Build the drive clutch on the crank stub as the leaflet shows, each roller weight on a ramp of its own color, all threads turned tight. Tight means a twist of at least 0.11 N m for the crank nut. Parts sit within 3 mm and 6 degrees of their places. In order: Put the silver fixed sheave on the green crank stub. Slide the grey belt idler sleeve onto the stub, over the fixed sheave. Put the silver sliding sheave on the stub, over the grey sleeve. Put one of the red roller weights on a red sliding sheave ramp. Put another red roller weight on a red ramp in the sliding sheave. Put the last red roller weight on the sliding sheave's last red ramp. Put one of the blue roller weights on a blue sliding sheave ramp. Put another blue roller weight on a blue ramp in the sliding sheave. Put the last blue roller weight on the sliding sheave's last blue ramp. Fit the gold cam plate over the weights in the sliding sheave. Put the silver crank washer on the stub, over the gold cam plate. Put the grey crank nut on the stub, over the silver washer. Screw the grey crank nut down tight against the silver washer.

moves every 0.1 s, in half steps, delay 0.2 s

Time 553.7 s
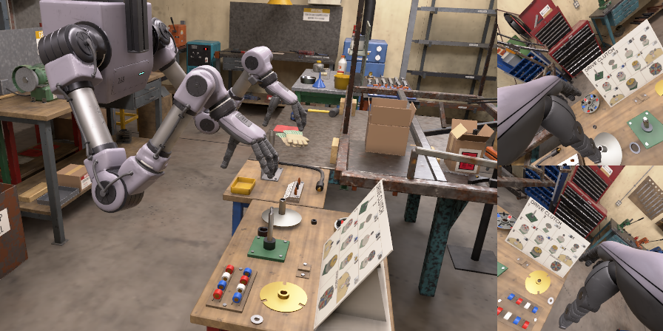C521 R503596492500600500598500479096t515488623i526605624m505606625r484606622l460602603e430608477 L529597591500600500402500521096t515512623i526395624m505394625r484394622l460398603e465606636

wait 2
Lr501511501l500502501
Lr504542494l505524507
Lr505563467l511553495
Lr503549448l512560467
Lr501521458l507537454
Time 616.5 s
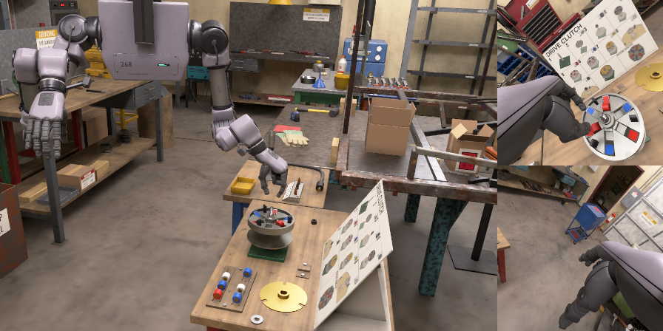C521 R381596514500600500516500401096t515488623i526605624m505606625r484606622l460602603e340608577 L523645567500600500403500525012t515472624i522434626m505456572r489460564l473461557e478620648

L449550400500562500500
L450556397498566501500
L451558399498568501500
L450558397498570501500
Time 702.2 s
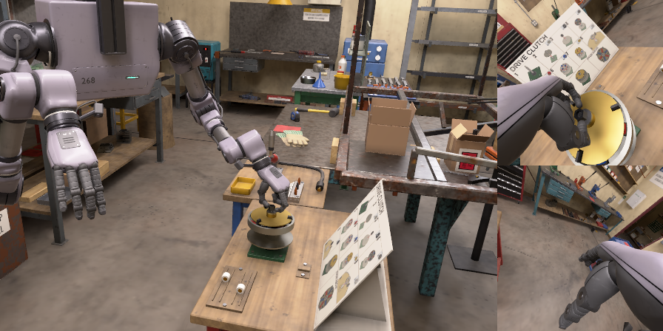C521 R426596440500600500559500420096t515488623i526605624m505606625r484606622l460602603e360608478 L524658562499600500411499545013t515474609i523434609m505457573r489460565l473462559e457604642

L497500499502384499500t500498500i500502500
L497500499503400501500t500500499i499505500
L497498499503420501500
L498498501503452501500t500499499i500501499
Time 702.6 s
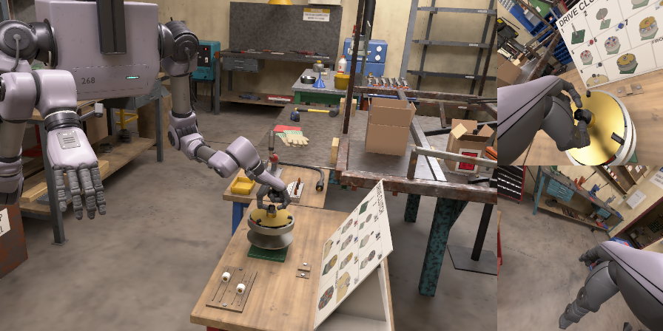C521 R426596440500600500559500420096t515488623i526605624m505606625r484606622l460602603e361608478 L523659562500600499406500466013t515473609i523434610m505457574r489460566l473462559e444618614

L497500499503488501500t501494499i500502498m500500498r500500499l500500499
L498502501503530501500t500497500i500501500m500499500r500500501l500500501
L503502501500564500500t500500501i500500501r500500501
L504500502500592500500t500498499i500502499m500500499r500500499l500500499
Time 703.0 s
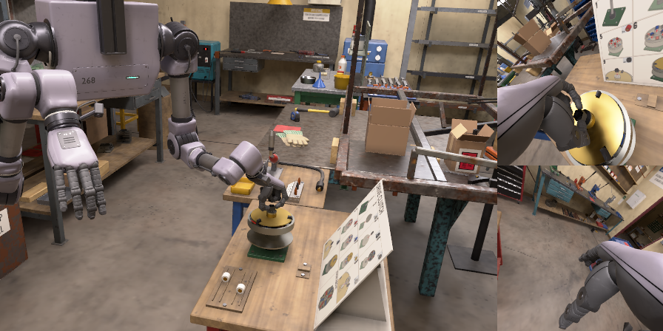C521 R426596440500600500559500420096t515488623i526605624m505606625r484606622l460602603e361608478 L523658562500600500424500435009t516472608i522438608m505457574r489460566l473462559e446621604

L504500502500608500500t501494497i500506497m500500497r500500497l500500497
L504500500500616500500t501491496i500507496
L504498500497618499500i500506497m500500497r500500497l500500498
L503498498497616499500t501490497i500507497m500500497r500500497l500500498
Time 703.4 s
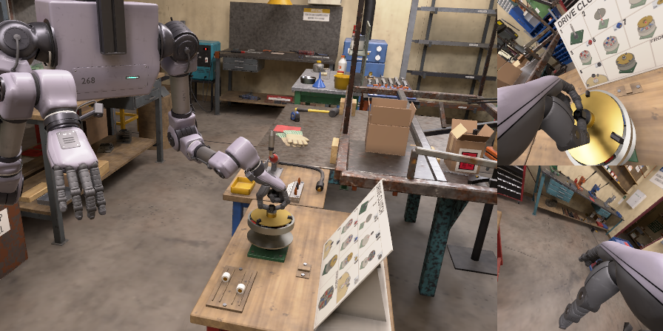C521 R426596440500600500559500420096t515488623i526605624m505606625r484606622l460602603e360608478 L523659562500600501401500486008t516471608i522440608m505456572r489460565l473462558e445617620

L502498496498618501500i499507498m500500497r500500497l500500498
L502498496498618501500m500500497r500500497l500500498
L502498496498616501500m500500497r500499497l500499498
L502498496498604501500m500500497r500499497l500499498
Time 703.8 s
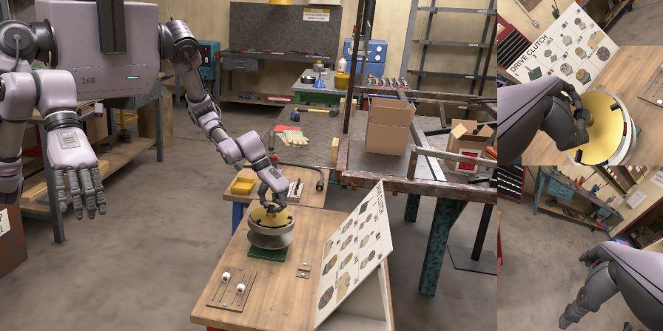C521 R426596440500600500559500420096t515488623i526605624m505606625r484606622l460602603e360608478 L524659562500600501422500562007t515470608i522441608m505456568r489460561l473462555e462600646

L502498496498596501500
L502500496500592500500m500500497r500499498l500499498
L502500496501592502500
L501498497501594502500t501492497i499506497m500499498r500499499
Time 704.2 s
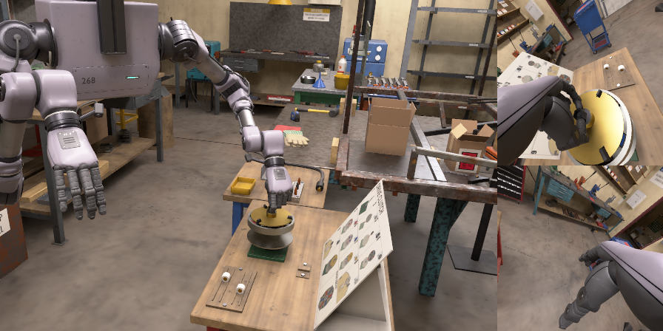C521 R426596440500600500559500420096t515488623i526605624m505606625r484606622l460602603e360608478 L524659561500600500485500599007t515470608i522441609m505456565r488459557l473461553e488579652

L499498498499602503500r500499499l500499499
L498498497499610503500t501495498i500505497r500499500
L498498497499602503500t500499499i500502499r500500501
L498498497499580503500t500501500i500501500m500501501r500501501l500501501
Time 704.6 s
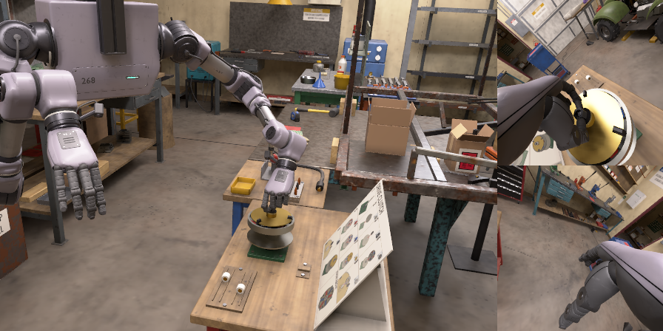C521 R426596440500600500559500420096t515488623i526605624m505606625r484606622l460602603e361608478 L523659561501600501549499587007t516469608i522440609m505455562r488458556l472460551e497581643

L501496497501520502500t500501500i500499500r500501500
L502498499502460499500t500501500
L503500505502416499500i500499500
L503500505500396500500t500503500i500497500
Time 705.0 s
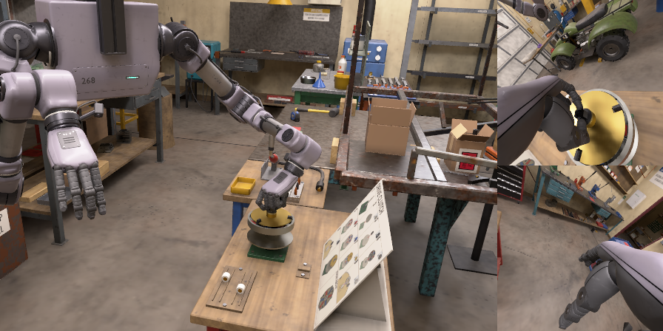C521 R426596440500600500559500420096t515488623i526605624m505606625r484606622l460602603e361608478 L523659560500600500584500554009t516471608i522440609m505456563r488458556l472461551e496593631

L504500502500396500500t500504500i500495500
L503500501497400499500t500502500
L500500500497408499500
L497498499497408499500t500499500i500499500m500501504r500501504l500501503
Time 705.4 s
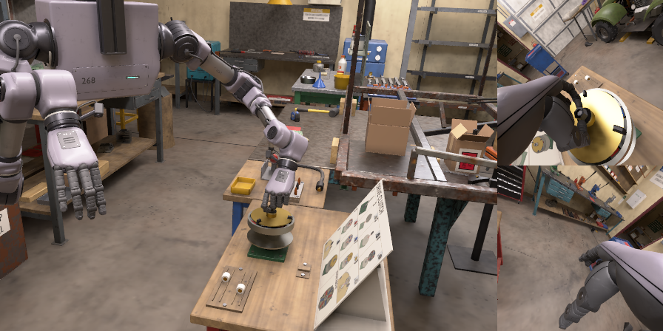C521 R426596441500600500559500420096t515488623i526605624m505606625r484606622l460602603e360608478 L524659561500600502534498594013t516474608i522436609m505456563r488458556l472461552e497578646

L497498499497406499500m500500506r500501505l500501505
L498500501499398498500m500500506r500502506
L499500503499390498500m500500506r500501506l500501504
L501500502501384497500m500500505l500501503
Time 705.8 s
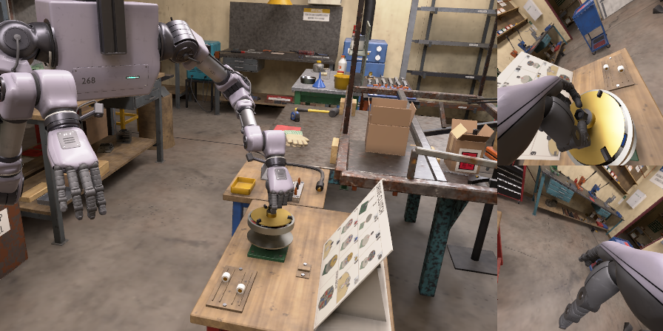C521 R426596440500600500559500420096t515488623i526605624m505606625r484606622l460602603e360608478 L524659561499600501470499595014t516474608i523434609m505457567r488459559l473462554e484582652

L499500503501384497500
L499500503501382497500
L497500502502382499500m500500501r500500501
L497500502502382499500
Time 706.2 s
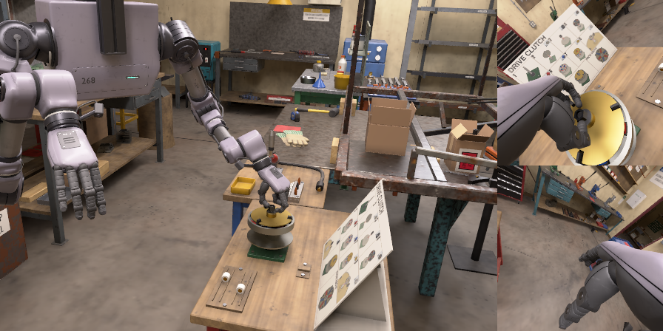C521 R426596440500600500559500420096t515488623i526605624m505606625r484606622l460602603e360608478 L524659562499600500412499547014t516474608i523434609m505457573r489460565l473463559e458604642

L497500499502386499500t500498500i500501500l500500501
L497500499503398501500t500500501i500504500
L496498498503418501500
L497498499503450501500t500501500i500504500
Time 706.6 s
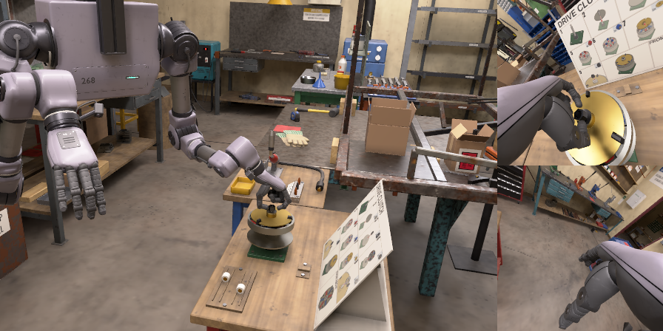C521 R426596440500600500559500420096t515488623i526605624m505606625r484606622l460602603e361608478 L523659562500600499405499467014t516474608i523434609m505457574r489460566l473463559e444618615

L498500501503478501500t500498499i500501500
Lt501494498i500503499m500500498r500499498l500500498
Lt500497500i500502500m500500501r500499500l500500499
Lt499500500i500500501m500500501
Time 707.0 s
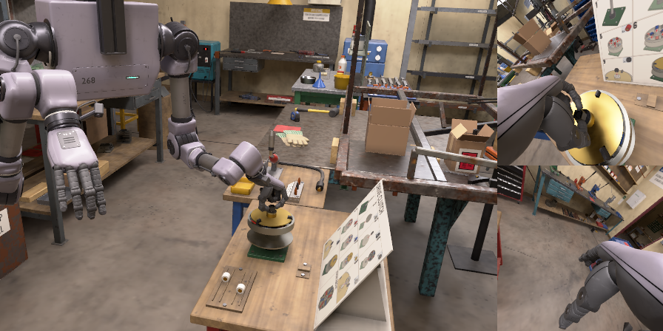C521 R426596440500600500559500420096t515488623i526605624m505606625r484606622l460602603e361608478 L523659562500600500425500434011t516473608i522438609m505457574r489460566l473463560e447621603

L500500500500506500500t500498499i500502499m500500499r500500499
L500500500500530500500t501496498i500503498m500500497r500500497l500500497
L503500501500560500500t501497499m500500497
L503500501500588500500t500496499i499504499m500500497r500500497
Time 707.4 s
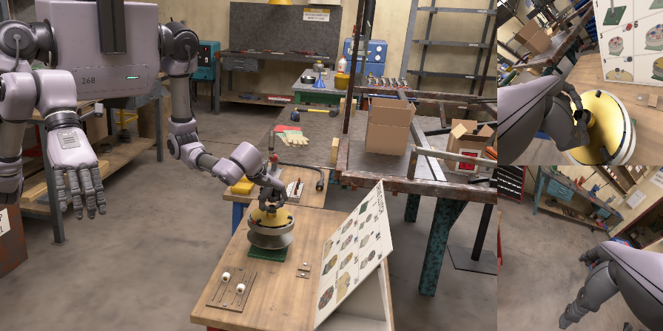C521 R426596440500600500559500420096t515488623i526605624m505606625r484606622l460602603e360608478 L523659562500600500424500435009t515471608i522440609m505457574r489459565l473463559e446621603

L504500500500608500500t500495499m500500497r500500497l500500498
L504500500500614500500t500494499i500505499m500500497l500500498
L504500500497616499500t501493498i500505498m500500497r500500497l500500498
L503500498497614499500t501492497i500505497m500500497l500499498
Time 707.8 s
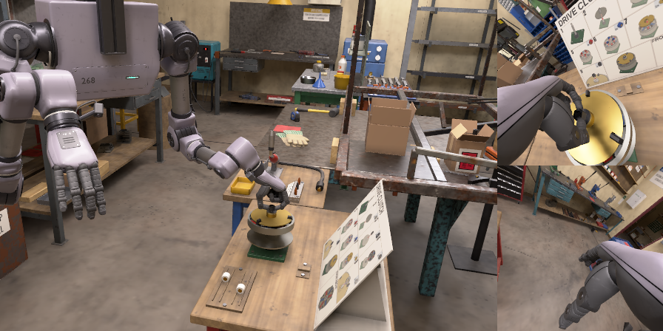C521 R426596440500600500559500420096t515488623i526605624m505606625r484606622l460602603e360608478 L523659562500600501401500485007t516470608i522441609m505456570r489459561l473463555e445617619

L503500498498618501500t501491497i500506497m500500497r500499497l500499498
L502500496498618501500m500500497
L502500496498614501500l500499499
L502500496498608501500m500499498r500499499l500499499
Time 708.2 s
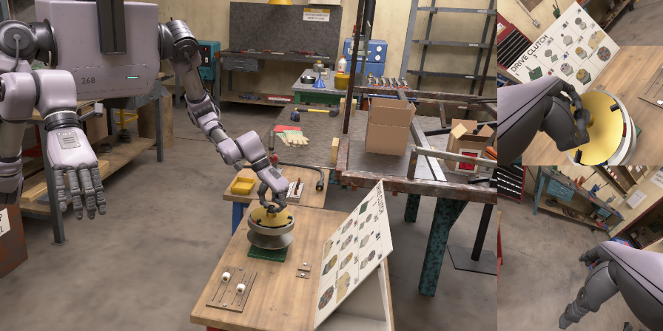C521 R426596440500600500559500420096t515488623i526605624m505606625r484606622l460602603e360608478 L524659561500600501421500562007t516470608i522441608m505456566r488459558l473462553e462600645

L503500498499600503500
L503500498501594502500
L503500498500592500500
L502500496500594500500
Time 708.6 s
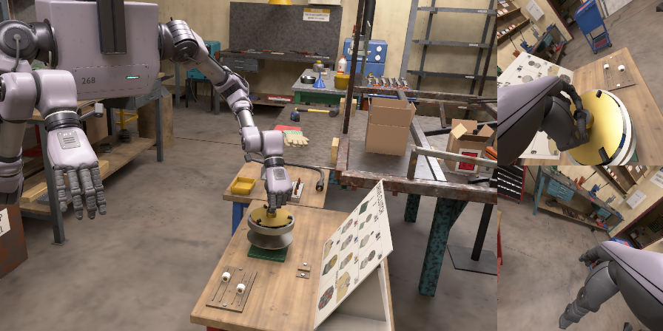C521 R426596441500600500559500420096t515488623i526605624m505606625r484606622l460602603e360608478 L523659561500600500485500599007t516470608i522441609m505456563r488458556l472461551e488579652

L501500497499602503500
L500498496499610503500t500495498i500505498l500499500
L500498496499600503500t500498499i500502499
L500498496501576502500t500501500i500500499l500501500
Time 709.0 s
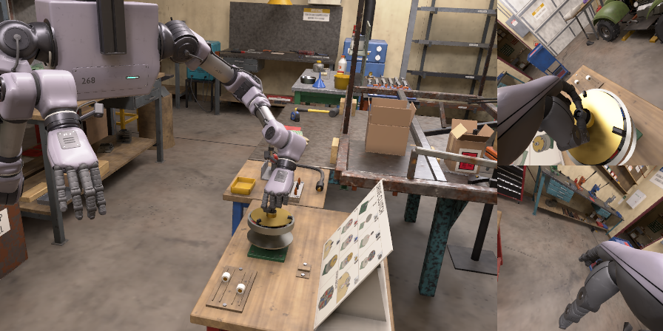C521 R426596441500600500559500420096t515488623i526605624m505606625r484606622l460602603e361608478 L523659561501600500550499587007t516470608i522441609m505455563r488458556l472461551e497581643

L501498497501522502500i500499500l500501500
L502500499503462501500t500501500
L503502505503414501500t500501500i500499500
L504502502500396500500t500503500i500497500
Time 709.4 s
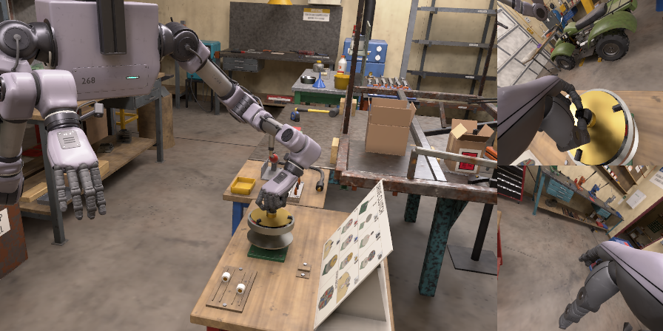C521 R426596440500600500559500420096t515488623i526605624m505606625r484606622l460602603e361608478 L523659560500600499585500553009t517471608i522440609m505455563r488458556l473461551e496593631

L504500502500394500500t500505500i501496500
L501498502498402501500i500496500
L500498500497406499500t500501500i500498500m500500501
L500498500497406499500t500498500i500498500m500501505r500502505l500501504
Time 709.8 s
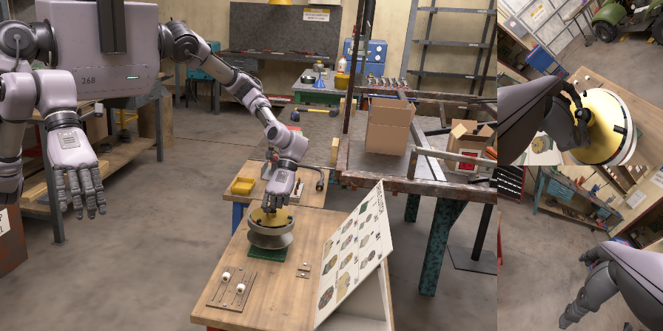C521 R426596440500600500559500420096t515488623i526605624m505606625r484606622l460602603e360608478 L524659561500600502535498594014t516474608i522437609m505455563r488458556l473461551e497578646

L498500501497408499500m500502507r500502506
L498500501499398498500t499498500m500501507r500502506l500500505
L499502503501388497500m500500506r500500505l500501504
L499500503501384497500r500500504l500501504
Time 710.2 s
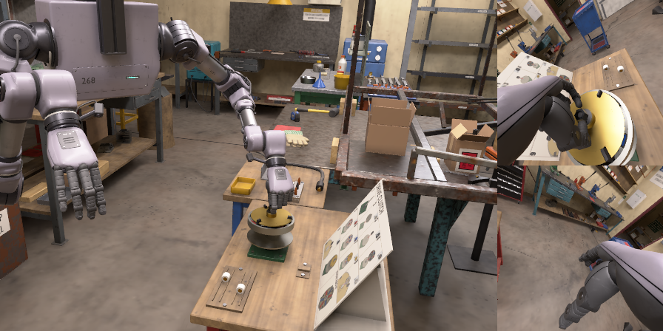C521 R426596440500600500559500420096t515488623i526605624m505606625r484606622l460602603e360608478 L524659561499600500471499596015t516475608i523434609m505457568r489459560l473462554e485582652

L499500503501382497500
L499500503501382497500
L498500501502382499500
L497500502502382499500
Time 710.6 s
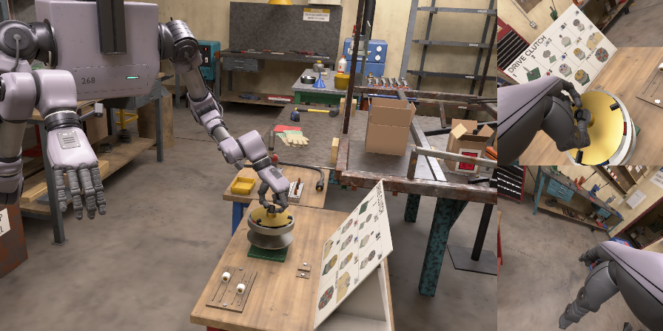C521 R426596441500600500559500420096t515488623i526605624m505606625r484606622l460602603e361608478 L524659562499600500412500547014t515474608i523433609m505457574r489460566l473463559e457604642

L496500500502384499500i500501501m500500501
L496500500503396501500i499504500
L497498499503416501500i499505500
L500498500503448501500i499505500
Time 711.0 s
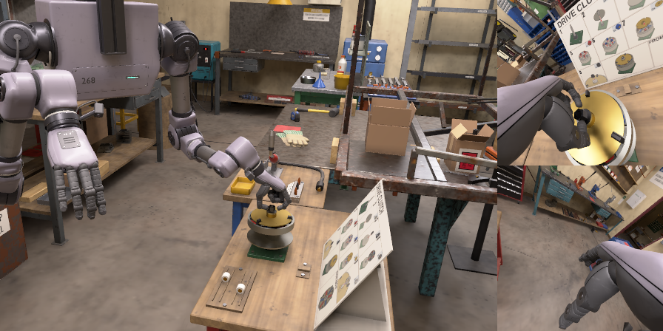C521 R426596440500600500559500420096t515488623i526605624m505606625r484606622l460602603e361608478 L523659562500600499405500468014t515474608i523433609m505457574r489460566l473463559e444618615

L499500498503484501500t500497500i500501499m500500499
L498502501503526501500t500499500i500501500m500499500
L501502502500560500500t500496500i500501500
L503500501500588500500t500496501
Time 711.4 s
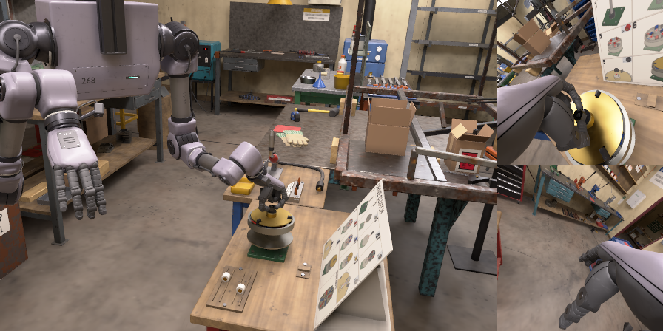C521 R426596440500600500559500420096t515488623i526605624m505606625r484606622l460602603e361608478 L523659562500600500424500435010t515473608i522439609m505457574r489460566l473463559e446621603

L504500500500606500500t500498500
L504500500500614500500t501496498i500505498m500501498r500500498l500499499
L504500500497618499500t501492496i500508496m500500497r500500497l500500497
L504498500497618499500t501490496m500500497r500500497
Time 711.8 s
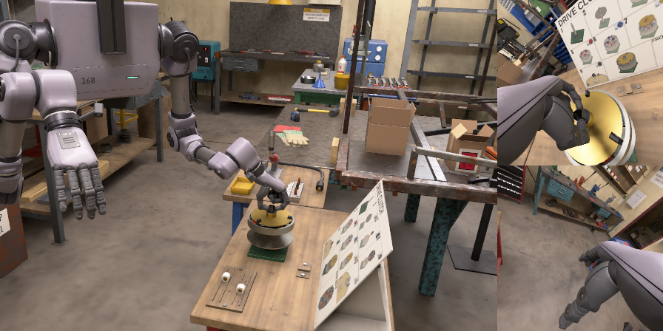C521 R426596440500600500559500420096t515488623i526605624m505606625r484606622l460602603e360608478 L523659562500600501401500484009t515471609i522439610m505456575r489460566l473463559e445617619

L503498498498616501500m500500497r500500497l500500498
L503498498498618501500m500500497r500500497l500500498
L503498498498614501500t501490496m500500497r500500497l500500498
L503498498498606501500m500500497r500500497l500500498
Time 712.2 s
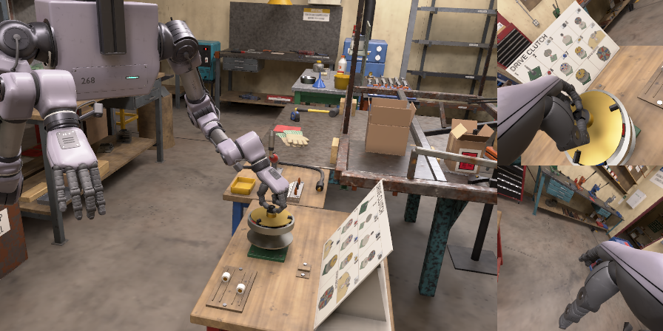C521 R426596440500600500559500420096t515488623i526605624m505606625r484606622l460602603e360608478 L523659561500600501421500562008t516471608i522441609m505456571r489460562l473463557e462600645

L505498497498596501500
L505498497500594500500m500500497r500499497l500499498
L505498497500590500500
L504498495501594502500m500500497l500499498
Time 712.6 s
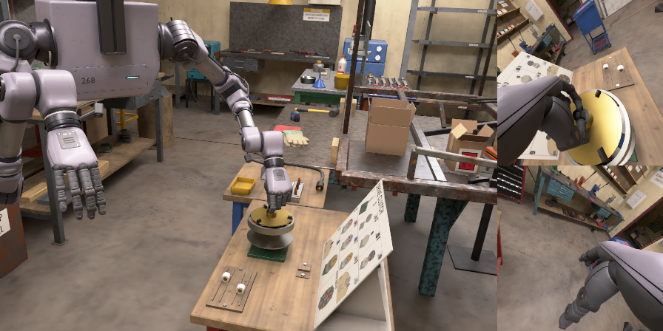C521 R426596441500600500559500420096t515488623i526605624m505606625r484606622l460602603e360608478 L523659561500600500485500599008t516471608i522441609m505456567r489460559l473462554e487580652

L502496496499604503500r500499499
L500496496499612503500t500494498i499506498
L499496494499602503500t500499499i500502499m500500501
L499496494499578503500t500501500i500499500r500501501l500500501
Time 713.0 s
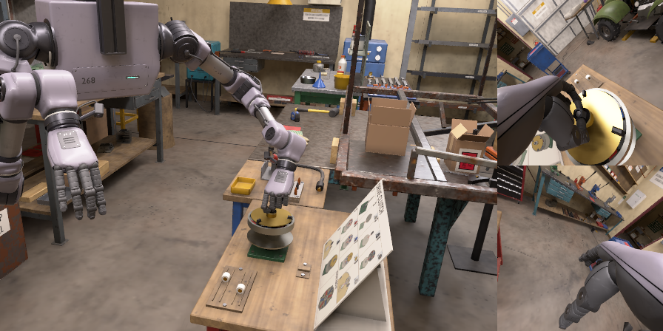C521 R426596441500600500559500420096t515488623i526605624m505606625r484606622l460602603e361608478 L523660561501600501549499587007t516469608i522440609m505456564r488459556l473461552e497581643

L501496497501520502500t500501500
L502498499501460502500t500501500i500499500
L502500503503414501500t500501500i500498500
L504500502502396499500t500504500i500497500
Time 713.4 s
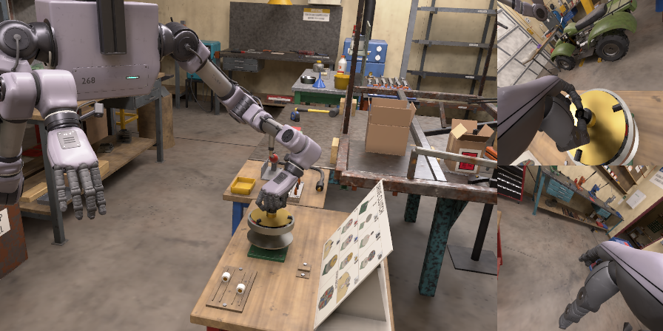C521 R426596440500600500559500420096t515488623i526605624m505606625r484606622l460602603e361608478 L523659560500600499585500553009t516472608i522439609m505456565r488459557l473461553e496593631

L504500502500394500500i500497500
L501500502497402499500
L500500500497406499500t500499500i500497500m500500504r500501504l500501503
L497498499497406499500m500500506r500501506l500501504
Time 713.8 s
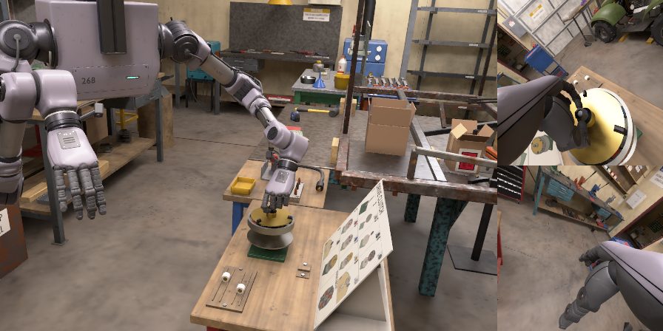C521 R426596440500600500559500420096t515488623i526605624m505606625r484606622l460602603e360608478 L524659561500600502535498594014t516475608i522436609m505456565r488459557l473461553e497579645

L498498501497404499500m500500506r500501506l500501505
L499500503499396498500m500500505r500500505
L501502502501390497500l500500502
L501500502501384497500m500500502l500500501
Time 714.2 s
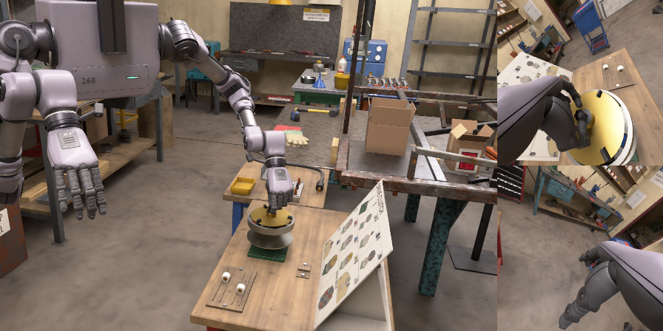C521 R426596440500600500559500420096t515488623i526605624m505606625r484606622l460602603e360608478 L524659561499600501470499595014t516474608i523434609m505456570r489460562l473462557e484582652

L499500503501384497500l500500501
L499500503501382497500
L497500502502382499500
L496500500502382499500r500500501
